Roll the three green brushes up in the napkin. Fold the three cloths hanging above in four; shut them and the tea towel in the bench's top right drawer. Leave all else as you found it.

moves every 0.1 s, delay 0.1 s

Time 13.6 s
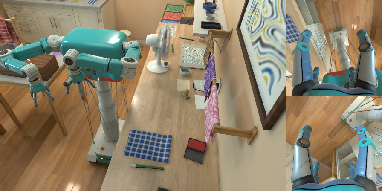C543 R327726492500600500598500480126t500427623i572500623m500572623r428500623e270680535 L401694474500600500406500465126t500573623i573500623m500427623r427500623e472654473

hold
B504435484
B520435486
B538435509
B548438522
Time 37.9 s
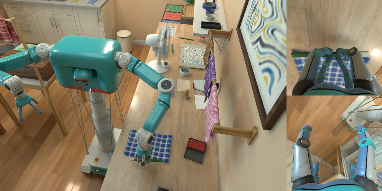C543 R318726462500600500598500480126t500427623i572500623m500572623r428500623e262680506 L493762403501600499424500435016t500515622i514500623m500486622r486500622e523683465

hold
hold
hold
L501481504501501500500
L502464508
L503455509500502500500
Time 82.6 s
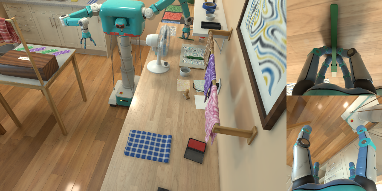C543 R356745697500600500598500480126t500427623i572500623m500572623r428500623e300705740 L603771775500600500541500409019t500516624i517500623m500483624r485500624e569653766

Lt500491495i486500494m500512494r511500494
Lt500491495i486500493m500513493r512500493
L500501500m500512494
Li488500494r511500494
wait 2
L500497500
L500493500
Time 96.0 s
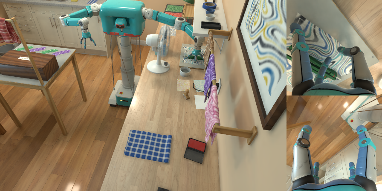C543 R356745696500600500598500480126t500427623i572500623m500572623r428500623e300705740 L608765653500600500480500402026t500520623i590500614m500481623r406500610e574703716

L501503501
L500503501
L500502501
L500501500
L500501500
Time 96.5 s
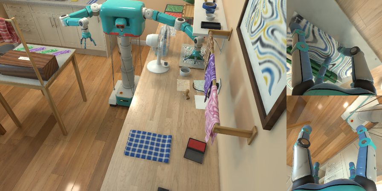C543 R356745696500600500598500480126t500427623i572500623m500572623r428500623e300705740 L608767653500600500480500402026t500520623i590500614m500481623r406500610e574704716

hold
L500500501
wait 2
L500501501m500499501
L500502501t500497500i506500495m500502500r498500498
Lt500495498m500506497r499500499
Lt500490496i502500498m500514494r501500501
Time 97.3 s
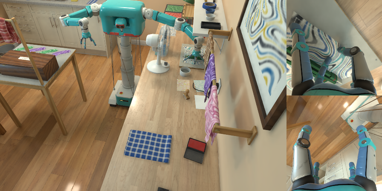C543 R356745697500600500598500480126t500427623i572500623m500572623r428500623e300705740 L608767653500600500480500402024t500519623i591500613m500481623r406500610e574705716

Lt500488494i497500502m500518491r504500503
Li494500505r505500504
Lt500495498i496500503m500507497r506500504
Li497500502r506500504
Lt500496499m500504499r505500503
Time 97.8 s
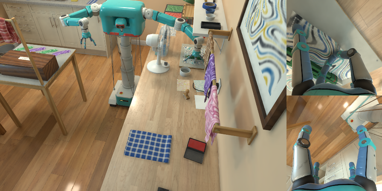C543 R356745696500600500598500480126t500427623i572500623m500572623r428500623e300705740 L608768653500600500480500402000t500507618i587500616m500497616r411500615e574705716

Lt500506504i510500492m500491506r490500492
Lt500507505i510500492m500489507r490500492
Lt500500504i509500493m500494506r491500493
Lt500497503m500500503
Lt500496502m500502502r498500498
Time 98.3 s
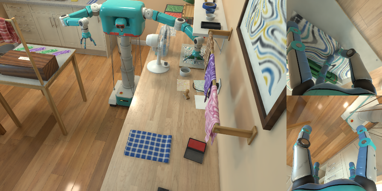C543 R356745697500600500598500480126t500427623i572500623m500572623r428500623e300705740 L608768653500600500480500402005t500509622i595500610m500491622r406500610e574705716

Lt500495501m500504501
Lt500495500m500505500
Lt500494500m500506501
Lt500496499m500507501
Lt500494497m500508497
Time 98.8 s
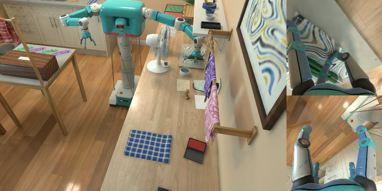C543 R356745697500600500598500480126t500427623i572500623m500572623r428500623e300705740 L608767653500600500480500402000t500504625i596500609m500494624r404500608e574705716

Lt500488493i499500501m500516490r502500502
Lt500483489i496500504m500522484r504500503
Lt500482489i493500505m500523484r505500504
Li494500505r505500504
Li495500504m500523484r505500504
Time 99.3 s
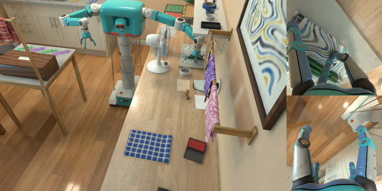C543 R356745697500600500598500480126t500427623i572500623m500572623r428500623e300705740 L608767653500600500480500402000t500503624i592500613m500496625r407500611e574705716

Li494500504r505500504
Li496500503r506500504
Li497500502r506500504
L500501501i497500502r506500503
L500498502i499500501r506500503
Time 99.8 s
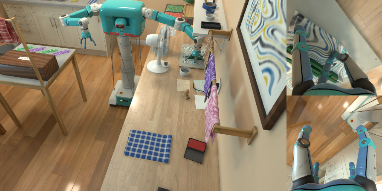C543 R356745697500600500598500480126t500427623i572500623m500572623r428500623e300705740 L608767653500600500480500402000t500503625i585500617m500495625r415500617e574705716

L500495502r506500503
L501492503
L501491503r503500502
L500491503r503500502
L500491502i501500499
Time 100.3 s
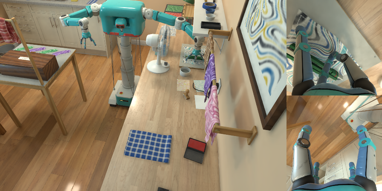C543 R356745697500600500598500480126t500427623i572500623m500572623r428500623e300705740 L608765654500600500480500402000t500502624i584500618m500494625r422500620e575703718

L501491502t500501499i505500497m500503498r495500498
Li508500494r488500493
Li510500492r486500491
L500499501t500498498i509500493m500505497r488500492
Lt500497498i508500494m500506497r492500494
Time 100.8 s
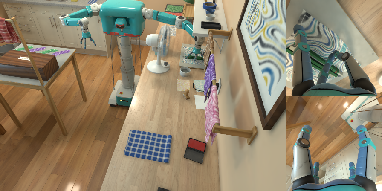C543 R356745696500600500598500480126t500427623i572500623m500572623r428500623e300705740 L608762654500600500480500402000t500504624i587500616m500494625r414500616e575701719

Lt500496498m500506497
Li503500497m500507496r499500499
Li501500499m500506496
Lt500497498i499500501m500506497
Li498500501m500506497
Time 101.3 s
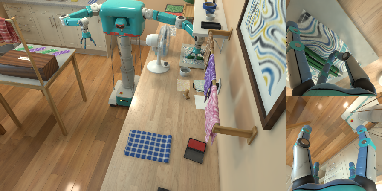C543 R356745696500600500598500480126t500427623i572500623m500572623r428500623e300705740 L608762655500600500480500402000t500504624i594500610m500494624r408500612e575701719

Lr498500498
Li498500501m500507496r499500499
Lt500496498i498500501
Li498500502r499500499
Lr499500499
Li498500502
Li497500502
Lt500497497m500506496r498500498
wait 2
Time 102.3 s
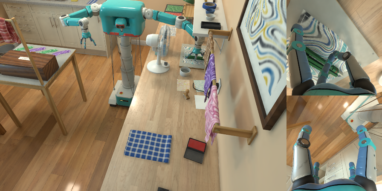C543 R356745696500600500598500480126t500427623i572500623m500572623r428500623e300705740 L608762655500600500480500402000t500504623i587500615m500495624r412500615e575701719

Lt500499499m500503498
L500499501t500513502i504500497m500489501
Lt500525501i507500495m500473501r491500493
L500499501t500530500i508500494m500468500
Lt500522499i506500495r493500494
Lt500511499m500487499
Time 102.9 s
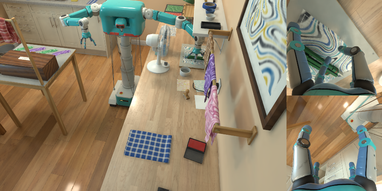C543 R356745696500600500598500480126t500427623i572500623m500572623r428500623e300705740 L608762655500600500480500402039t500527624i593500611m500475624r408500612e575701719

Lr497500497
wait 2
L500499501t500499500m500501500
L500500501
hold
L500500501
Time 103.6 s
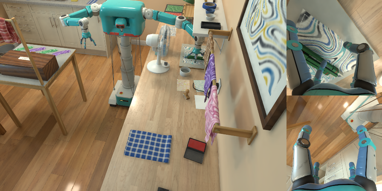C543 R356745696500600500598500480126t500427623i572500623m500572623r428500623e300705740 L608762655500600500480500402061t500537623i596500608m500463623r406500611e576701719

L500500502
hold
L501499501
L501499501
L500500501
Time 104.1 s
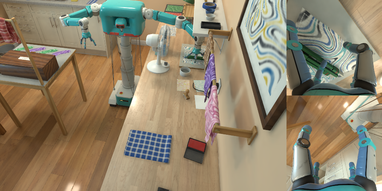C543 R356745697500600500598500480126t500427623i572500623m500572623r428500623e300705740 L608763655500600500480500402061t500537623i596500608m500463623r406500611e576701719

hold
L500499501
L500500502
hold
hold
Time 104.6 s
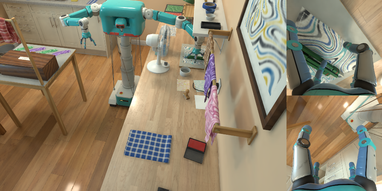C543 R356745696500600500598500480126t500427623i572500623m500572623r428500623e300705740 L608763656500600500480500402061t500537623i596500608m500463623r406500611e576701720

L501499501
hold
L500500501
hold
L500500501
L500501502
L500503501
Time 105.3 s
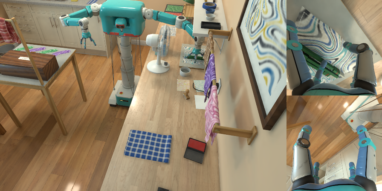C543 R356745696500600500598500480126t500427623i572500623m500572623r428500623e300705740 L608764656500600500480500402061t500537623i596500608m500463623r406500611e576702720

L500505501
L500506501
L500505501
L500503500
L500502500
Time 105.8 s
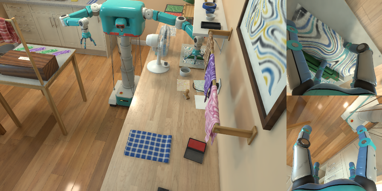C543 R356745696500600500598500480126t500427623i572500623m500572623r428500623e300705740 L608767656500600500480500402060t500537623i596500608m500463623r406500611e576703720

L501501501
L501501501
hold
hold
L500501501t500498500m500503500
L500501502t500492499i498500502m500511498r499500499
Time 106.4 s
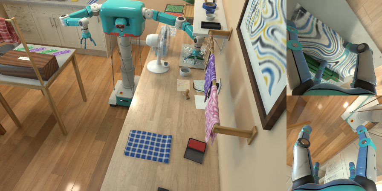C543 R356745697500600500598500480126t500427623i572500623m500572623r428500623e300705740 L609767656500600500480500402060t500537623i596500608m500464623r406500611e576703720

L501500502t500487497i495500504m500519495r502500501
L501500502t500486496i495500504m500521494r504500503
Lt500488496i495500504m500517494r505500504
L500498502t500505503i504500497m500492504r493500494
L500498503t500507504r493500494
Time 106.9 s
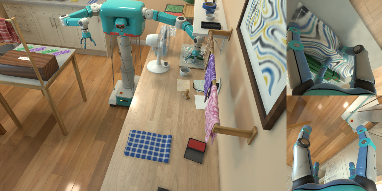C543 R356745696500600500598500480126t500427623i572500623m500572623r428500623e300705740 L609768657500600500480500402023t500521619i591500612m500485617r413500616e576703721

L501499503t500505503m500489505r494500495
Lt500501501
L500500502t500498501m500500501r495500496
L500500503t500495499i499500501m500506499r496500496
Lt500490496i497500503m500514495r499500499
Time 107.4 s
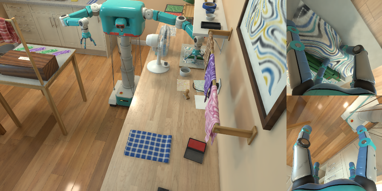C543 R356745696500600500598500480126t500427623i572500623m500572623r428500623e300705740 L609767658500600500480500402038t500527623i597500608m500475622r408500612e577703722

L501500503t500486494i494500505m500519491r503500503
L501499503i494500505r505500504
L501498503t500493498i494500504m500509497r505500504
Lt500508505i505500496m500487508r494500495
L500499501t500506504i505500496m500492506r493500494
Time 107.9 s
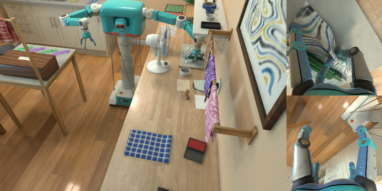C543 R356745696500600500598500480126t500427623i572500623m500572623r428500623e300705740 L609768659500600500480500402004t500511617i590500614m500494615r411500615e577702723

Lt500508504i506500495m500487506r496500496
Lt500503501r497500497
hold
Lt500502501m500495502
Li502500498
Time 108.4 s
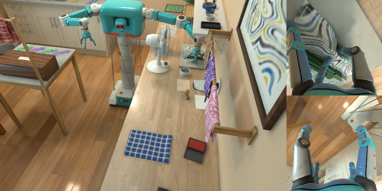C543 R356745697500600500598500480126t500427623i572500623m500572623r428500623e300705740 L609768659500600500480500402024t500520622i595500610m500482622r405500610e577702723

Lm500495502r499500499
Lm500495502
L500500501m500495502
Lm500495502
Lm500495502
Lm500494502
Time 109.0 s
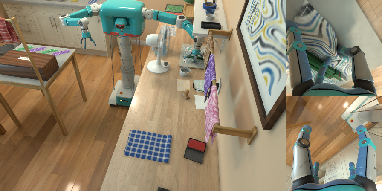C543 R356745696500600500598500480126t500427623i572500623m500572623r428500623e300705740 L609767659500600500480500402027t500521623i595500610m500481623r404500608e577702723

Lt500496500m500501501
Lt500495498i501500499m500505498r501500501
L501500502t500496500m500503500r500500501
L501500502t500495498m500507497r501500501
L500499502t500491496i499500501m500513494r505500504
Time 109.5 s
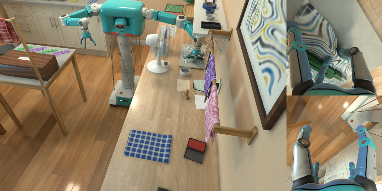C543 R356745697500600500598500480126t500427623i572500623m500572623r428500623e300705740 L609768659500600500480500402020t500517622i594500610m500483622r404500608e577702723

L500499502t500486492i496500503m500520489r506500505
L501499502t500489494i494500505r505500504
L501499502i494500504m500509495r503500502
L500499502t500504503i504500496m500495504r493500494
L500498502t500498500i503500498m500503500r494500495
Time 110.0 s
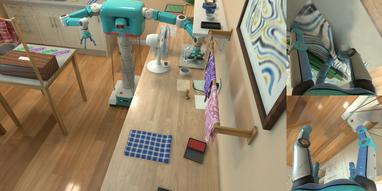C543 R356745696500600500598500480126t500427623i572500623m500572623r428500623e300705740 L609768660500600500480500402000t500508618i589500615m500495617r413500616e578702724

L501498503t500492496i497500502m500511494r496500497
Lt500490495m500513492r501500501
L500499502t500490495m500513492r502500502
Li494500504r502500502
Li494500503
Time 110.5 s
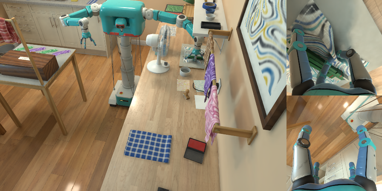C543 R356745696500600500598500480126t500427623i572500623m500572623r428500623e300705740 L609768661500600500480500402000t500507620i586500616m500495619r412500616e578701725

Li494500503m500514491r502500501
Li495500503
L500499501i495500503
hold
Li498500501r497500498
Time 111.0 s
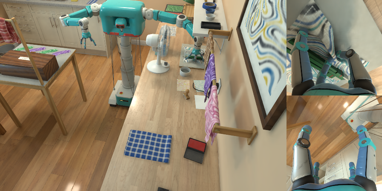C543 R356745696500600500598500480126t500427623i572500623m500572623r428500623e300705740 L609768661500600500480500402000t500507620i579500621m500495619r418500620e578701725

hold
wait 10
L501496501
L501492502
L500490503
L500491503
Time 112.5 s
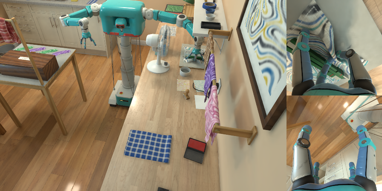C543 R356745696500600500598500480126t500427623i572500623m500572623r428500623e300705740 L610766661500600500480500402000t500507620i577500622m500495619r418500620e578700726

L500491502
L501491502
L501490502
L500491502
L500494502
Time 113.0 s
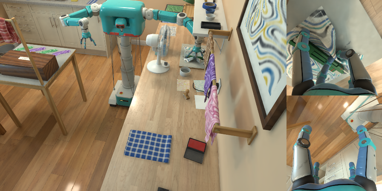C543 R356745696500600500598500480126t500427623i572500623m500572623r428500623e300705740 L610762662500600500480500402000t500507620i577500622m500495619r418500619e579697727

hold
hold
hold
L501498504497500500500
L502497507493500501500
